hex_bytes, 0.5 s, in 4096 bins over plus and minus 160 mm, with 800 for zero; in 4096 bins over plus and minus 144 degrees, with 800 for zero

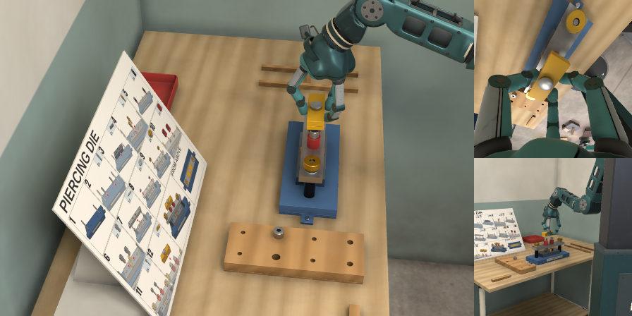R 167 888 1165, 0 100 0, 99 0 -11, 32, tips 0 -34 152, 17 10 151, -16 9 151. Base. Camera 1849, 0 66 76, 100 0 0

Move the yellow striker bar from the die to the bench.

8049D5823814800805E318008008008008008007F3800800800800800
